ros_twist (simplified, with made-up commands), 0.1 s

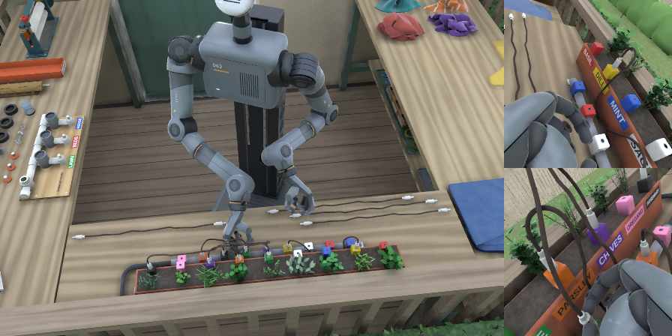R 598 189 63, 41 72 -56, 76 -61 -22, 0, tips 16 36 107, 25 57 110, 6 45 63, -14 43 57. L 441 323 115, 85 4 -53, 23 -92 31, 8, tips 17 -29 107, 25 -63 109, 6 -44 75, -13 -40 66. Base. Camera 1218 467 1412, -56 -22 -80, -33 94 -3

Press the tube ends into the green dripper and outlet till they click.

right_twist: {linear: {x: -0.007, y: 0.000, z: -0.005}, angular: {x: 0.00, y: 0.00, z: 0.00}}
right_gripper: {position: 0.000}
right_thumb: {thumb_x: 0.000, thumb_y: 0.000, thumb_z: 0.000}
right_index: {index_x: 0.000, index_y: 0.000, index_z: 0.000}
right_middle: {middle_x: 0.000, middle_y: 0.000, middle_z: 0.000}
right_ring: {ring_x: 0.000, ring_y: 0.000, ring_z: 0.000}
left_twist: {linear: {x: 0.000, y: 0.000, z: 0.000}, angular: {x: 0.00, y: 0.00, z: 0.00}}
left_gripper: {position: 0.008}
left_thumb: {thumb_x: 0.000, thumb_y: 0.000, thumb_z: 0.000}
left_index: {index_x: 0.000, index_y: 0.000, index_z: 0.000}
left_middle: {middle_x: 0.000, middle_y: 0.000, middle_z: 0.000}
left_ring: {ring_x: 0.000, ring_y: 0.000, ring_z: 0.000}
cmd_vel: {linear: {x: 0.000, y: 0.000}, angular: {z: 0.00}}
